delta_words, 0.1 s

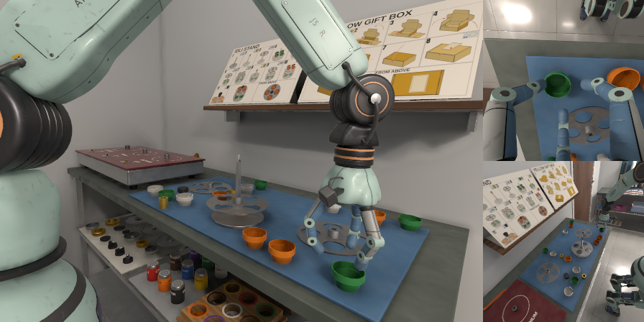R 182 221 414, -1 100 1, -32 -1 95, 63, tips 0 -39 146, 34 20 147, -34 20 147. Base. Camera 291, 0 17 99, 100 -2 0

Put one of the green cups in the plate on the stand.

R right 7 down 5 near 9 tipaway 0 open 1t500500500i500500500m500500500 B500500500
